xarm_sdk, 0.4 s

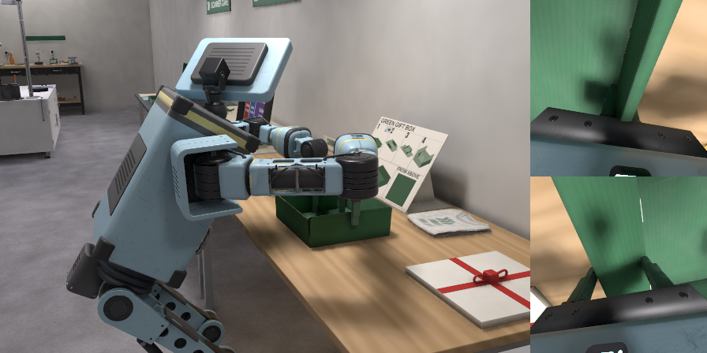R 499 -129 873, 1 0 -100, 1 100 0, 77. L 495 121 816, 0 1 -100, -1 100 1, 9. Base. Camera -183 -1409 1404, 30 91 -27, 95 -32 -1
right.set_servo_cartesian([498.9, -128.5, 873.2, 179.8, 0.4, 179.3])
right.set_gripper_position(594)
left.set_servo_cartesian([495.1, 120.8, 815.8, 179.2, 0.0, -179.2])
left.set_gripper_position(69)
base.move(0.0, 0.0, 0.0)

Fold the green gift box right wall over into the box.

right.set_servo_cartesian([499.4, -127.6, 861.2, 180.0, 0.0, 179.3])
right.set_gripper_position(516)
left.set_servo_cartesian([493.6, 121.6, 806.8, 176.9, -0.1, -179.2])
left.set_gripper_position(5)
base.move(0.0, 0.1, 0.0)
